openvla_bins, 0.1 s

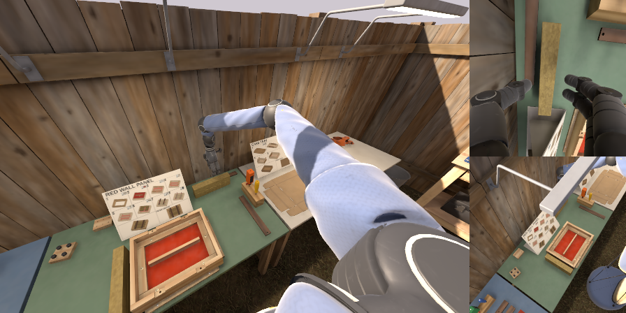R -157 97 1109, 0 80 60, 52 51 -68, 60, tips 0 -42 176, 15 41 178, -15 41 178. Base. Camera 935, 0 -80 -60

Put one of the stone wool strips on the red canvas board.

128 132 131 128 128 128 102 128 128 128 128 128 128 128 128 128 128 128 128
